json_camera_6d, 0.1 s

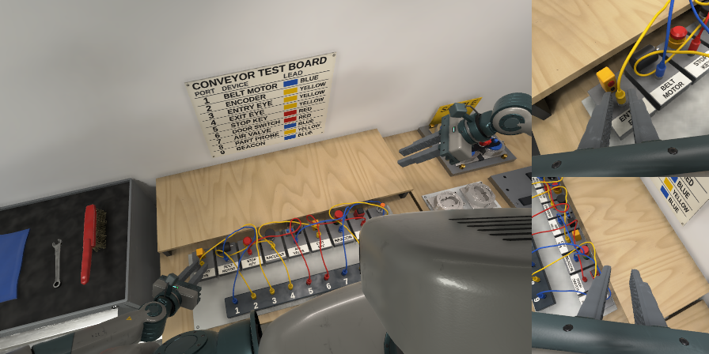R 397 -57 812, -49 30 82, 33 -81 49, 30. L -218 297 944, 25 -23 94, 96 21 -21, 24. Base. Camera 1861, -6 -54 -84
{"right": {"position": [0.397, -0.057, 0.812], "rotation": [-0.806, -0.514, -0.295, 0.334, -0.806, 0.489], "gripper": 0.030}, "left": {"position": [-0.218, 0.297, 0.944], "rotation": [0.147, -0.950, -0.275, 0.956, 0.208, -0.207], "gripper": 0.024}, "base": [0.000, 0.000, 0.000]}

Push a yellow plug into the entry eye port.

{"right": {"position": [0.397, -0.057, 0.812], "rotation": [-0.805, -0.514, -0.296, 0.334, -0.805, 0.490], "gripper": 0.030}, "left": {"position": [-0.220, 0.287, 0.924], "rotation": [0.187, -0.973, -0.138, 0.953, 0.213, -0.214], "gripper": 0.024}, "base": [0.000, 0.000, 0.000]}
